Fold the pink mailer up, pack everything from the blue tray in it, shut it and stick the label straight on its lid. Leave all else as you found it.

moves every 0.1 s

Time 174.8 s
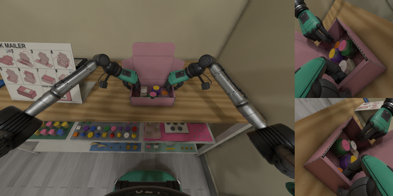C548 R536595354500596526400500501009t513535624i521560625m507560625r490543556l478542551e593573273 L479596355500597526400500501009t514466624i522441625m506442625r490457556l478458551e405562281 E500541

Rt501486500i501512500m500511500r500499502 Lt501512499i501489500m500489499r500502504
Rt501488500i502509500m499509500r500498506l501498505 Lt501511500m500489500r500501503l501502505
Rt501493500m499505501r500499504l500499504 Lt500507501r500501507l501501504
Rr500498507l501499506 Lt500502501r500501505l501502504
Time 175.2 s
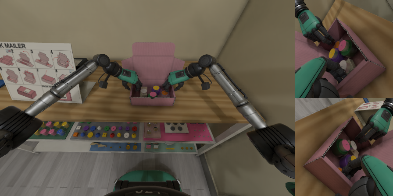C548 R536595354500596526400500501032t514523624i523570625m506570625r490541560l478540555e593573273 L479596355500597526400500501031t515477624i523431625m507430625r490459560l479460555e405562281 E500541

Rr500499505 Li501499500r500501505l500500504
Rl501499503 L500499499l500500504
R500495499r500500502 L500495499r500500502
R500488497l500500501 L500487497
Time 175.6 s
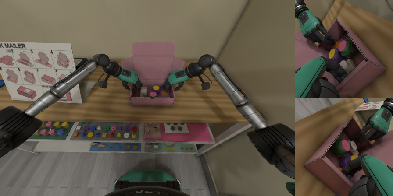C548 R536594354500596526400500501032t514523624i523570625m506570625r490540565l479539559e593573273 L479595355500597526400500501032t515477625i524430625m507430625r490460565l479461559e405562281 E500541

R501476494l500500501 L500470493500498499500
R504468492502500500500t501499500i500501500m500502500 L501456488499495499500t500499500i500499500
R514469494508498501500 L503452487498487498500i500501500m500501500e490483501
R525477498515495502500t500498500i500502500m500503500 L504456487497479497500t500498500i500502500m500502500
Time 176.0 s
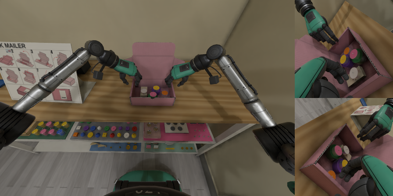C548 R538583352499595532400499500033t515523624i523571625m506571625r490540566l479539560e597570273 L480579350499597525400502491032t515476625i524430625m507430625r490460566l479461560e402557281 E500541

R532486501519494503500 L505460488497476496500t500494499
R534492503520494504500t500497500i500503500m500502500 L506463490497475496500t500498500
R535494504521494504500 L506464492496474496500t500496499i500501500m500501500
R535494505522494503500t500497500i500503500m500502500 L507465493496474496500t501493498i499503499m500504499r500500497l500500498
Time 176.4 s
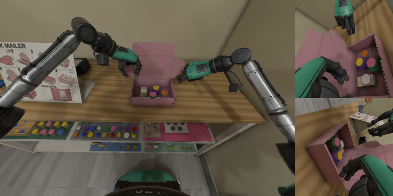C548 R552577354491581558401496490038t515520624i523574625m506574626r490540566l479539560e606571260 L482562346497598519411506455026t515473624i524432625m507432625r490460566l479461560e400551282 E500541

R535495505522494503500 L508466496497474496500t500499500i499500500m499500500r499500500l501500500
R533496504520494503500 L510467499497475496500t500503501i500500501m500500501r500500501
R521497503512496502500 L512468503496475497500i501499501m500499501l500500501
R507499502 L513468505496474497500
